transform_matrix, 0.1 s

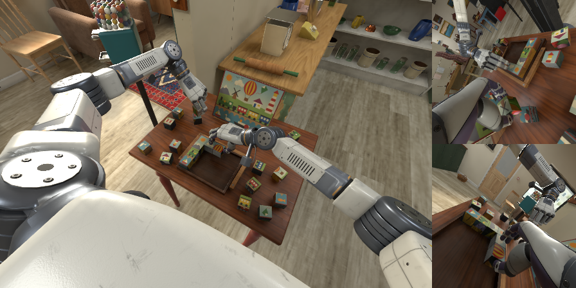R 466 245 54, 0 35 -94, 0 94 35, 47, tips 15 16 125, 24 78 126, 6 78 126, -10 40 66, -21 40 60. L 557 403 103, 25 -8 -97, 35 93 1, 33, tips 15 -22 124, 23 -70 126, 6 -70 125, -10 -43 56, -22 -41 51. Camera 112 38 628, 50 31 -81, 53 -85 0
right matrix: -1.000 0.003 0.001 0.466 0.003 0.936 0.353 0.245 0.000 0.353 -0.936 0.054; gripper: 0.047; thumb: 0.015 0.016 0.125; index: 0.024 0.078 0.126; middle: 0.006 0.078 0.126; ring: -0.010 0.040 0.066; little: -0.021 0.040 0.060
left matrix: -0.902 0.355 0.247 0.557 0.345 0.935 -0.085 0.403 -0.261 0.009 -0.965 0.103; gripper: 0.033; thumb: 0.015 -0.022 0.124; index: 0.023 -0.070 0.126; middle: 0.006 -0.070 0.125; ring: -0.010 -0.043 0.056; little: -0.022 -0.041 0.051

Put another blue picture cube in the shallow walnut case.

right matrix: -1.000 -0.001 -0.001 0.465 -0.001 0.959 0.283 0.242 0.001 0.283 -0.959 0.072; index: 0.024 0.077 0.126; middle: 0.006 0.079 0.126; ring: -0.010 0.040 0.065
left matrix: -0.758 0.619 0.203 0.517 0.599 0.785 -0.158 0.371 -0.257 0.001 -0.966 0.106; gripper: 0.019; thumb: 0.016 -0.036 0.121; index: 0.023 -0.062 0.124; middle: 0.006 -0.064 0.123; little: -0.021 -0.041 0.052
